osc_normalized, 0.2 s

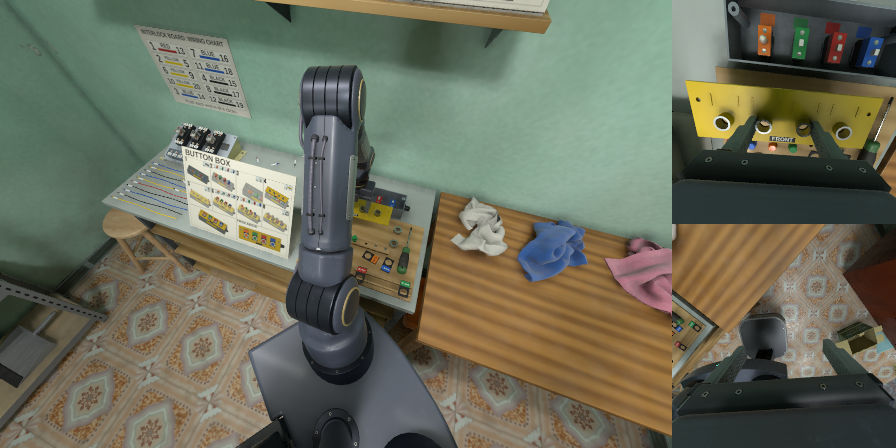R 375 -240 1176, 0 0 -100, 0 -100 0, 110. L 342 500 880, 0 -1 -100, 65 -76 1, 77. Base. Head 60 55. Camera 8 63 1557, 29 49 -82, 86 -50 0

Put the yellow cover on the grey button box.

[-0.003, -0.002, 0.000, 0.000, 0.000, 0.000, -1.00, 0.181, 0.060, 0.171, 0.006, 0.012, -0.014, -0.28, 0.000, 0.000, 0.000, 0.000, 0.000]
